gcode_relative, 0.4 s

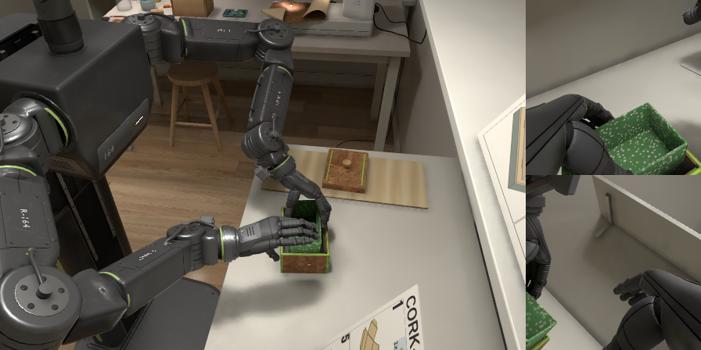R 506 -85 960, 63 35 -69, 61 32 72, 81, tips 12 -10 103, 18 89 104, 3 90 106, -11 90 102, -23 85 87. L 504 35 891, 9 -38 -92, -98 -21 -1, 66, tips 13 1 106, 18 -78 106, 4 -77 105, -10 -77 102, -23 -90 84. Base. Camera 632 -608 1602, -25 71 -66, 95 30 -3

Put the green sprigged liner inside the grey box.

T2 G91 G1 X0.0 Y0.0 Z-0.4 A0.0 B0.0 C0.0 S72.4
T2 M100 (thumb) 0.2 6.6 -0.9
T2 M100 (index) -0.1 -6.2 -0.4
T2 M100 (middle) 0.0 -4.8 0.1
T2 M100 (ring) 0.0 -4.9 -0.6
T2 M100 (little) -0.1 -3.7 -2.2
